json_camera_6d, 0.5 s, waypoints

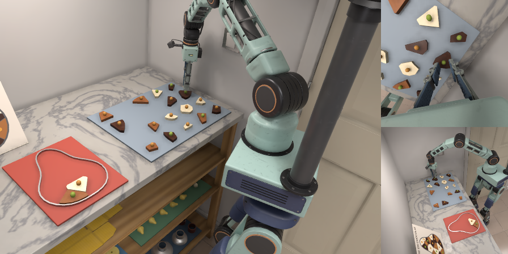R -19 -195 1434, -10 82 56, -9 -57 82, 30. Base. Camera 719, 10 -82 -56
{"arm": {"position": [-0.019, -0.195, 1.434], "rotation": [-0.991, -0.034, -0.131, -0.088, -0.570, 0.817], "gripper": 0.030}, "base": [0.000, 0.000, 0.000]}

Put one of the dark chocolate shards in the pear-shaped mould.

{"arm": {"position": [-0.020, -0.172, 1.448], "rotation": [-0.991, -0.033, -0.130, -0.088, -0.575, 0.813], "gripper": 0.000}, "base": [0.000, 0.000, 0.000]}
